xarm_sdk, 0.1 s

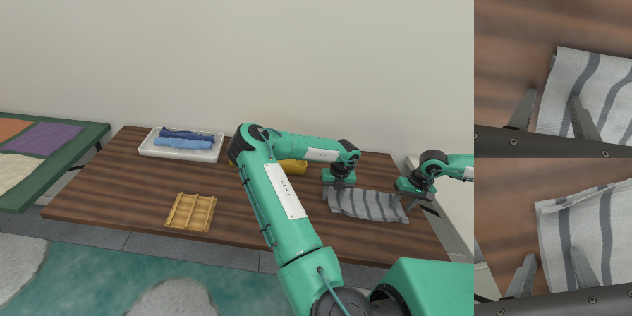R 562 -158 14, 0 5 -100, 8 100 5, 45. L 582 87 14, -1 -6 -100, -9 -99 6, 45. Base. Camera -92 421 698, 78 4 -62, 8 -100 4
right.set_servo_cartesian([561.7, -158.4, 13.8, 176.9, -0.3, 175.3])
right.set_gripper_position(349)
left.set_servo_cartesian([582.0, 87.4, 14.0, 176.5, 0.3, -5.0])
left.set_gripper_position(345)
base.move(0.0, 0.0, 0.0)

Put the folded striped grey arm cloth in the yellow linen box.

right.set_servo_cartesian([561.7, -157.9, 11.4, 177.6, -0.2, 175.3])
left.set_servo_cartesian([582.0, 87.6, 11.7, 177.3, 0.1, -5.0])
left.set_gripper_position(344)
base.move(0.1, 0.0, 0.0)
